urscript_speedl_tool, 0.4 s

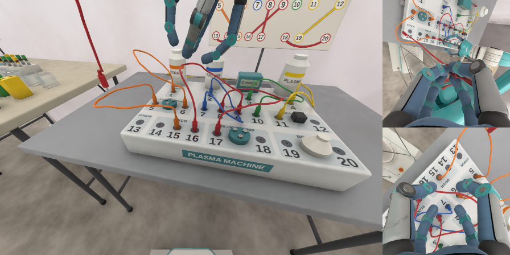R 0 37 240, -43 90 2, 15 5 99, 42, tips 0 -27 123, 28 0 124, 0 28 123, -28 0 123. L -204 -228 272, 57 82 10, 45 -41 79, 6, tips 0 13 121, 3 0 123, 0 -7 123, -15 0 121. Base. Head 0 41. Camera 1050, 0 66 75, 100 0 0

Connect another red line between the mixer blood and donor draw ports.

speedl(in_tool([0.035, 0.001, 0.003, -0.08, -0.02, -0.73]), a=5) # right
rq_move(170) # right
set_thumb([0.000, 0.000, 0.000]) # right
set_index([0.000, 0.000, 0.000]) # right
set_middle([0.000, 0.000, 0.000]) # right
set_ring([0.000, 0.000, 0.000]) # right
speedl(in_tool([-0.062, -0.007, 0.029, -0.06, -0.07, -0.03]), a=5) # left
rq_move(255) # left
set_thumb([0.000, 0.000, 0.000]) # left
set_index([0.000, 0.000, 0.000]) # left
set_middle([0.000, 0.000, 0.000]) # left
set_ring([0.000, 0.000, 0.000]) # left
set_base([0.000, 0.000, 0.000])
set_head([0.00, 0.00])
